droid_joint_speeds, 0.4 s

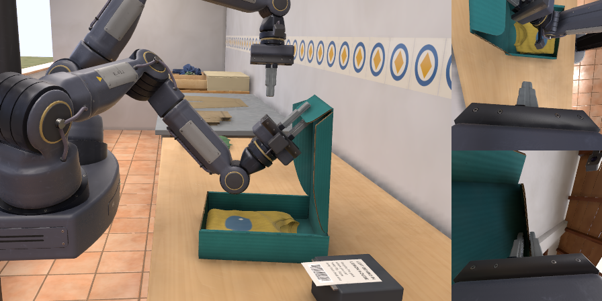R joints -59 101 -53 85 -110 91 95, 596 2 305, 69 -11 71, -71 11 70, 13. L joints -25 40 -40 66 15 82 -109, 558 207 321, -3 -17 -98, -99 17 0, 0. Torso joints 580. Base. Camera 274 -937 458, 14 96 -25, 99 -14 3

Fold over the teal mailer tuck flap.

[-0.28, -0.45, 0.14, 0.49, -0.21, -0.55, -0.05, 0.89, 0.00, 0.00, 0.00, 0.00, 0.00, 0.00, 0.00, 1.00, 0.000, 0.000, 0.000, 0.000]
